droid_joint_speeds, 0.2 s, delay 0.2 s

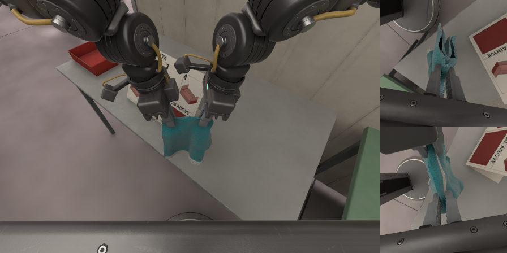R joints 114 17 -88 127 -69 18 117, 379 -34 1106, 0 23 -97, 100 1 1, 10. L joints 114 19 -88 129 -70 19 117, 377 50 1107, 0 -23 -97, 100 0 0, 12. Torso joints 755. Base. Head 0 55. Camera 122 1 1441, 57 0 -82, 0 -100 0

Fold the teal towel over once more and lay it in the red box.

[0.00, 0.00, 0.00, 0.01, 0.00, 0.00, 0.01, 0.95, 0.00, 0.00, 0.00, 0.01, 0.00, -0.01, 0.01, 0.94, 0.000, 0.002, 0.000, 0.01, 0.00, 0.00]
